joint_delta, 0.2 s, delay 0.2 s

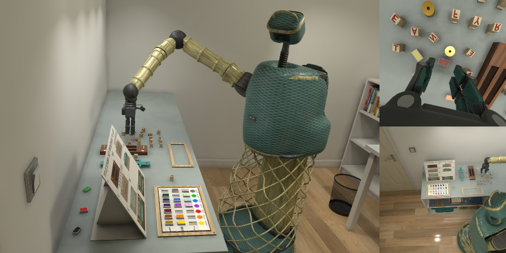R joints 131 49 22 101 -65 -54 52, 726 -441 68, 0 1 -100, 40 92 1, 45. Torso joints 611. Base. Camera 1333 1163 799, -50 -78 -37, -86 50 9

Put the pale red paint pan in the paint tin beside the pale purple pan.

R490499499498494510503500 B500500500
